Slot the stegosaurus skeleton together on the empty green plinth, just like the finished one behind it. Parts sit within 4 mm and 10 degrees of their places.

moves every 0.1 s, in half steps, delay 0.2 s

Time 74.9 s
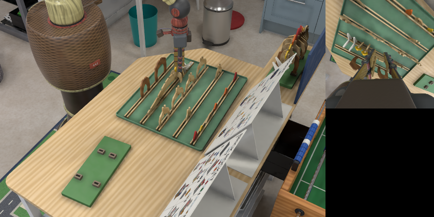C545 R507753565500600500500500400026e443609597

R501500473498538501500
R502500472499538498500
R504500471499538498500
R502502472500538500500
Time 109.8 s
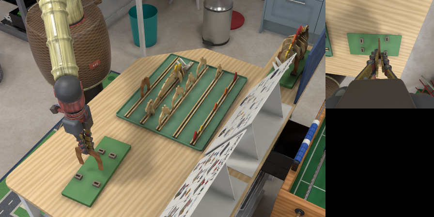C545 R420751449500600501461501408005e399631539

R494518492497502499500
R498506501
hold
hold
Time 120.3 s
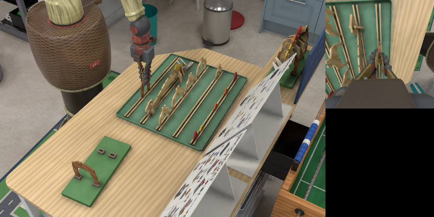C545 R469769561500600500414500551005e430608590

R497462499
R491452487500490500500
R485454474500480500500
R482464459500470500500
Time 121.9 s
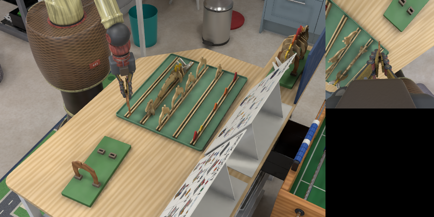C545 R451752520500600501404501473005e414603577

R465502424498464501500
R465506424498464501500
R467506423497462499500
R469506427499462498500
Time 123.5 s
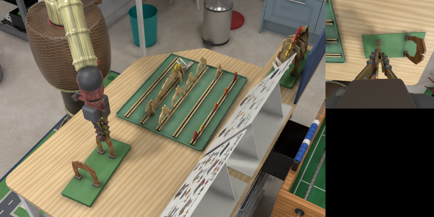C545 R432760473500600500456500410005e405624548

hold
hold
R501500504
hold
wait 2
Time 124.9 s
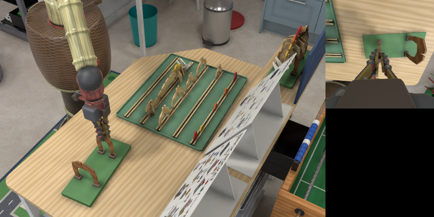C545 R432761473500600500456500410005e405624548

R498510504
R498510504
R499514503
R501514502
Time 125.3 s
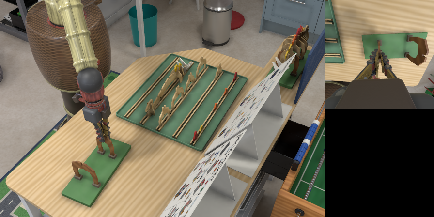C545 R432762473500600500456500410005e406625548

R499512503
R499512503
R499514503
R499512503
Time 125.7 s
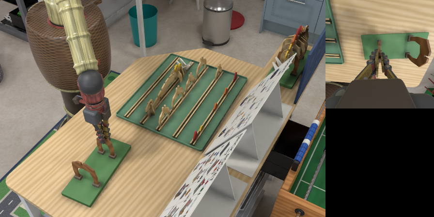C545 R432764473500600500456500410005e406626547

hold
hold
R499506503
R499502503500500500510
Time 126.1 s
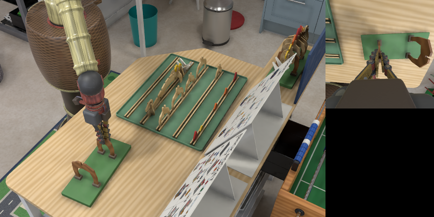C545 R432765473500600500456500410005e406627547

hold
hold
hold
hold
hold
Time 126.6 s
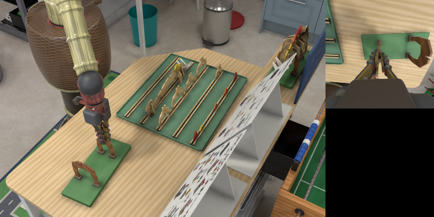C545 R432765473500600500456500410006e406627547

hold
hold
R501500502
hold
hold
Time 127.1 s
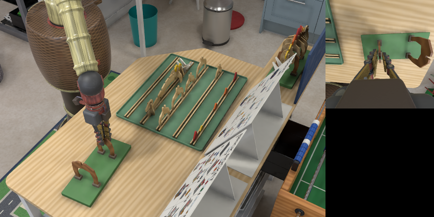C545 R432765474500600500456500410016e406626547

R499482503
R499462503
R502434506
R507422517500496500500
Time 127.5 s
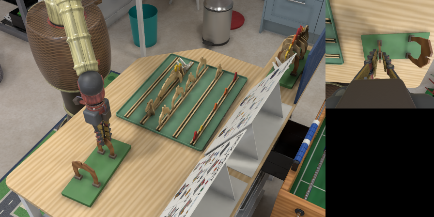C545 R432764474500600500456500410016e406626547

R519422528500482500500
R530436545501470502510
R539452558501464502500
R543466567500464500500
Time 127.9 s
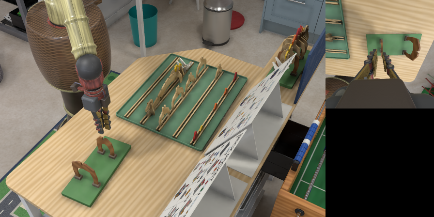C545 R434749476500600500461500408016e405616554

R548478574500464500500
R550486577502464499500
R554494579502464499500
R556500583502464499500
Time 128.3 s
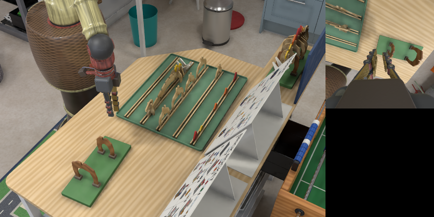C545 R443741490500600499487499401021e408607565

R557504587500464500500
R557508587500464500500
R557514587502464499500
R556516585502464499500
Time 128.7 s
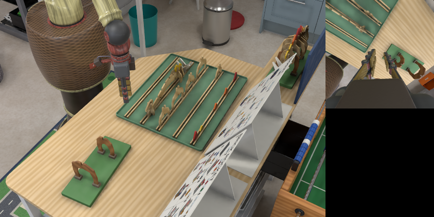C545 R455740508500600499514499401026e413602575

R556522585502464499500
R557522584502464499500
R556526585502464499500
R555528584502464499500
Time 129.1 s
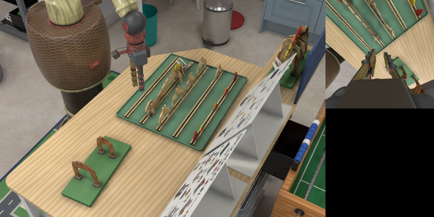C545 R468743526500600499540499408026e419601583

R552532583502464499500
R554534579502464499500
R549536575502464499500
R546538568502466499500
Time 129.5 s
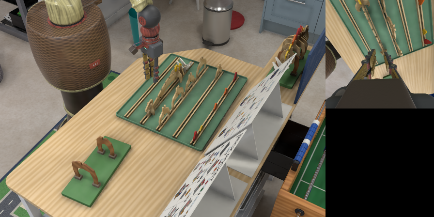C545 R480749544500600499563500423026e427602589

R538538559502466499500
R531538549501470497500
R520534533501482497500
R511530519502492499500
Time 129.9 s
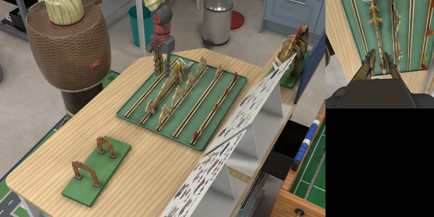C545 R490757559499600499581501442026e436607594

R504520509
hold
hold
hold
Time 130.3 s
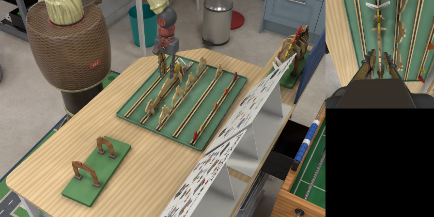C545 R494763564499600500586500449026e440610595

hold
hold
R496500498
R493500497
hold
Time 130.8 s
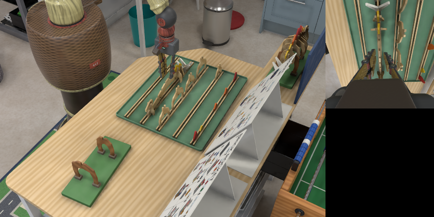C545 R494763564500600500586500449026e440610595

hold
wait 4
R499512498
R498526497501500497500
R496540498
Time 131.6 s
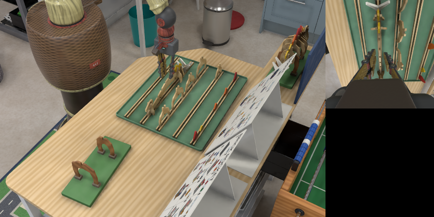C545 R493763564500600500586500449026e440610595

R497544499
R498538501
R498528501
hold
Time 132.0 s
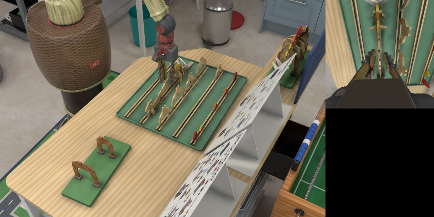C545 R493771563501600500586500449026e443615593

R497504499
R497500499500500500474
hold
hold
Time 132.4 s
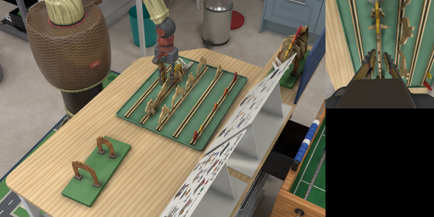C545 R494774563501600500586499449026e444617592

hold
hold
hold
hold
hold
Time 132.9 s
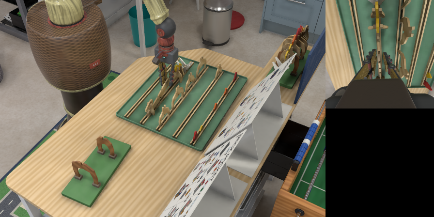C545 R494774563501600500586500449017e444617592

hold
hold
R498502501499500498500
hold
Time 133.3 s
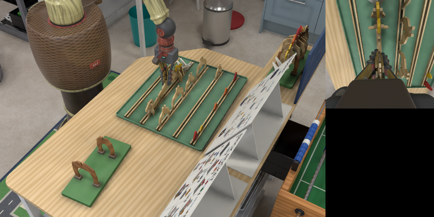C545 R493774563500600500586500449006e444617592

hold
hold
R499482498
R499460498
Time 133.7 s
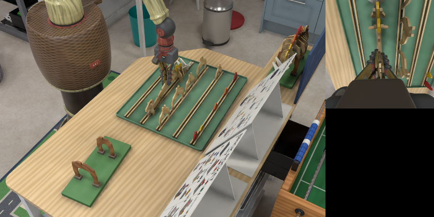C545 R493774563501600500586499449005e444617592

R495434493500502500500
R489420488499508498500
R485424481500520500500
R483442478501532502500
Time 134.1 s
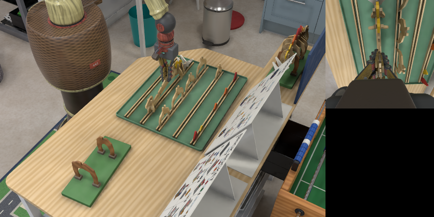C545 R493766563501600500586499448005e441612594

R481456472501538502500
R479460469500538500500
R475464466500536500500
R472466466500536500500
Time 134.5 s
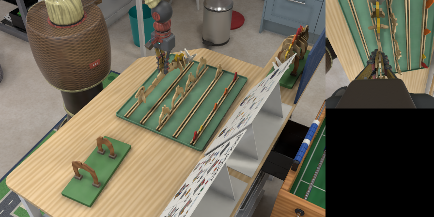C545 R490753558501600500573499432005e433604595

R472470463500536500500
R472470459500538500500
R471474457498538501500
R469476458498536501500
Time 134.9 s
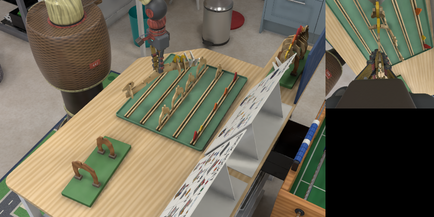C545 R485745551501600500552499415005e427600594

R468478457501536502500
R468478454500536500500
R468480454500536500500
R467482455498538501500
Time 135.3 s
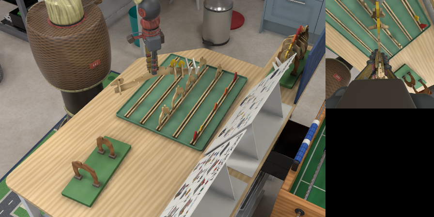C545 R479739541501600500526499403005e422598591

R466484453498538501500
R466486453500536500500
R465488452500536500500
R465488452500538500500
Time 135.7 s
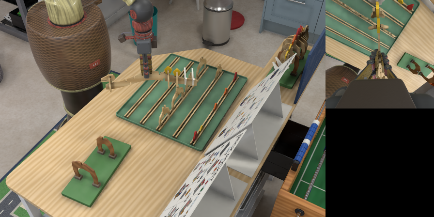C545 R472735531500600499498499400005e418597588

R466490450498536501500
R466490450498536501500
R465492452498536501500
R465492452500538500500
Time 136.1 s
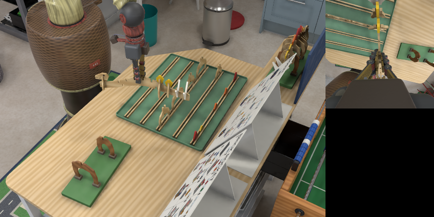C545 R465733520500600500471500404005e415597583

R465494452500538500500
R465496449498536501500
R466496450497536499500
R465498452499536498500
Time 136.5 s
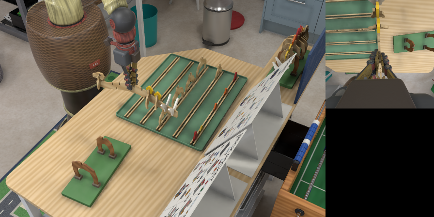C545 R458731509500600500445500416005e412599578

R465498452500536500500
R465500452498536501500
R467502452498538501500
R467502452498538501500
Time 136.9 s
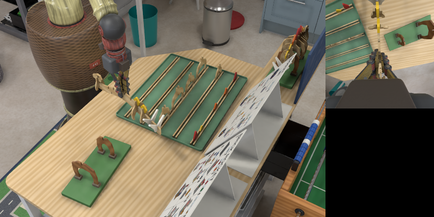C545 R451730498500600500425500434005e409601573

R467504452500536500500
R467506455499536498500
R468506457497536499500
R467506455498536501500
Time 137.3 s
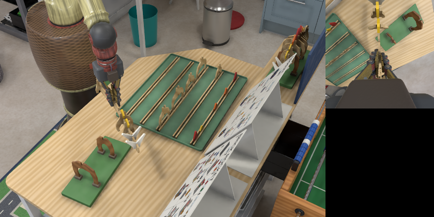C545 R444731487500600501410500457005e407604566

R470508455498538501500
R471512457498538501500
R472514459498536501500
R471514461500536500500
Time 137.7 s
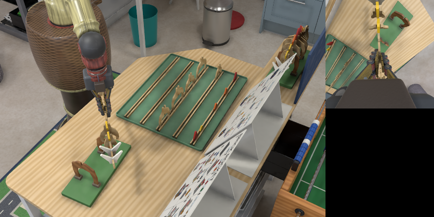C545 R437732477500600501401500484005e405609560

R472514463499536498500
R474518465497536499500
R476522468498536501500
R479524469498536501500
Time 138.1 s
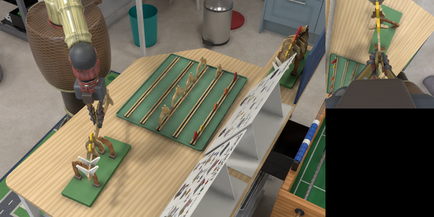C545 R431735468500600501401500512005e402614553

R479530473498534501500
R481536476498528501500
R488536482497516499500
R492534491
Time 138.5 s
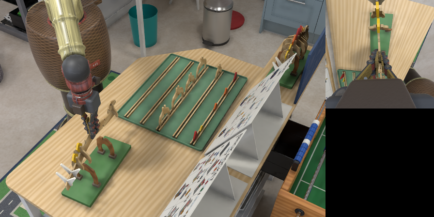C545 R426741461500600501407499538005e401620548

R496520498
R499506503
Re503500491
hold
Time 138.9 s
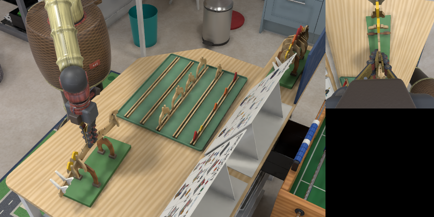C545 R424748458500600500410500544005e400625544

R499500503
hold
hold
R499500503
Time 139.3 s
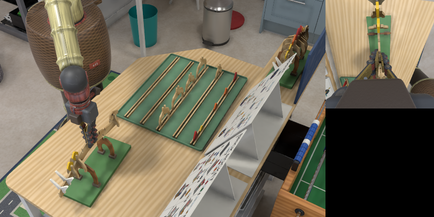C545 R424747458500600500410500544005e400624544

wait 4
R502498506
hold
hold
hold
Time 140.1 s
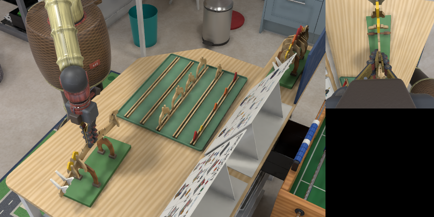C545 R425748458500600500410500544005e400624544

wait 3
R499502503
R498506504
R496508505
R496510505
R498510504
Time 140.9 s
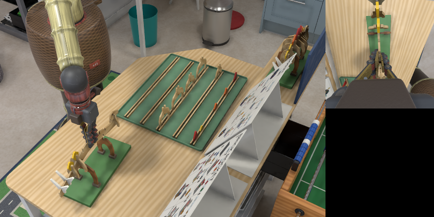C545 R425748458500600500410500544005e401624544

R499510503
R499508503
R499508503
R499512503
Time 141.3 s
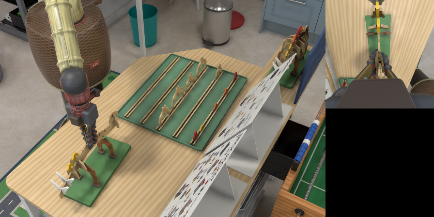C545 R424750458500600500410500544005e400625544

R498516501
R498518501
R500514500
R502508503
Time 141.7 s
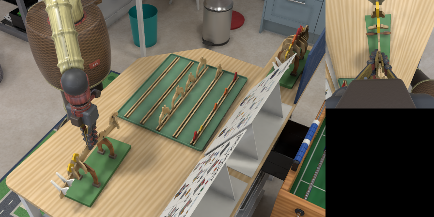C545 R424752458500600500410500544005e401626543

R502506503
R503506501
R504506499
R504508499
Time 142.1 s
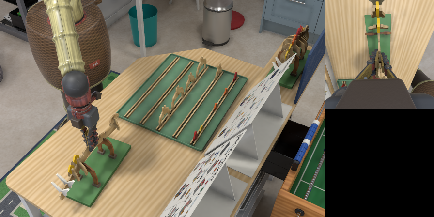C545 R424753458499600500410500544005e401627543

hold
R501510502
R499514503
hold
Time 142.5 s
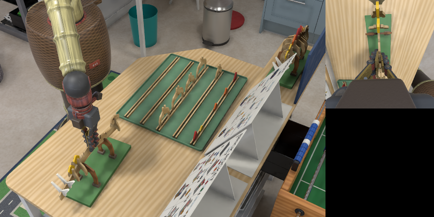C545 R425753458499600499411499545005e401627542

R501514502
hold
hold
R498508501
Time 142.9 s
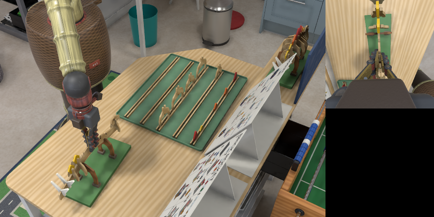C545 R425754458499600499411499545005e401628542

hold
R499502503
hold
R499506503
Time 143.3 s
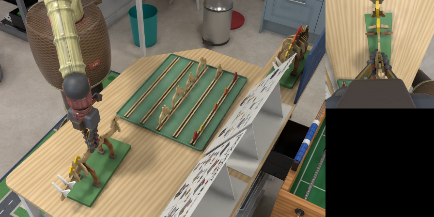C545 R425755458500600500410500544005e401628542

R499510503500498500500
R499512503
R499514503
R499514503
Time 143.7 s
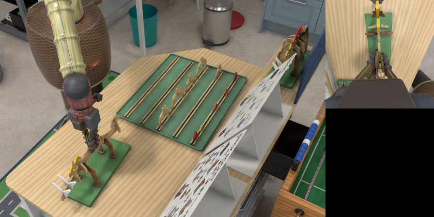C545 R425756458500600500410500544005e401628542

R499514503
hold
hold
R499506503
R499502503498500501510
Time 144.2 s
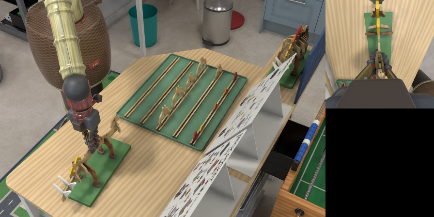C545 R425756458500600501410500544005e401629541

hold
hold
hold
hold
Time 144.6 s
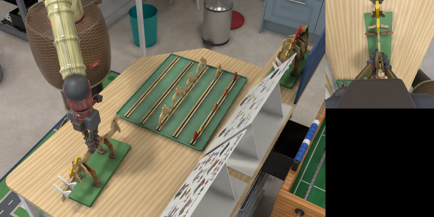C545 R425756458500600501410499544006e401629541

hold
hold
hold
R499482503
R501462504
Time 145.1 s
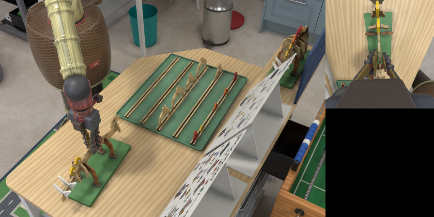C545 R425756458500600500410500544016e401629542

R507438514
R514430531
R528440556
R538464581500500500510
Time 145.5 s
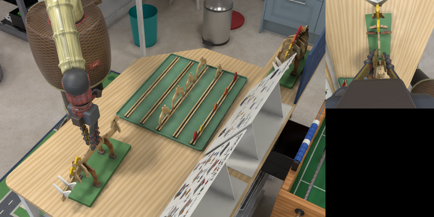C545 R425749459500600500410500544016e401624545

R544490593
R547506594
R543520587
R536530577
